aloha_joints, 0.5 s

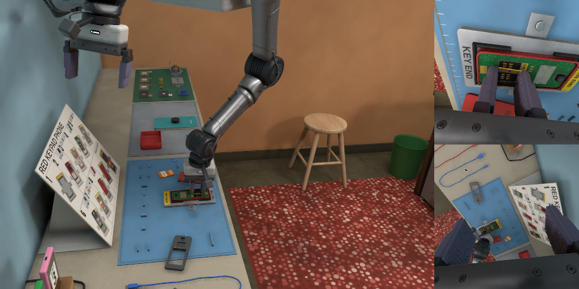R joints 72 -11 -74 69 -125 100 41, 527 168 517, 20 -3 -98, 52 -84 13, 94. L joints -27 -7 -7 86 -5 -60 50, 164 119 30, 0 -9 -100, 70 -71 7, 24. Torso joints 679. Base. Camera 981 804 771, -71 -53 -48, -61 80 2
[-0.469, -0.130, -0.125, 1.502, -0.091, -1.044, 0.876, 0.26, 1.265, -0.197, -1.288, 1.213, -2.181, 1.750, 0.719, 1.00, 0.679, 0.000, 0.000, 0.000]

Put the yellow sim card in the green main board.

[-0.469, -0.130, -0.125, 1.502, -0.091, -1.044, 0.877, 0.42, 1.265, -0.197, -1.288, 1.213, -2.181, 1.750, 0.719, 1.00, 0.679, 0.000, 0.000, 0.000]
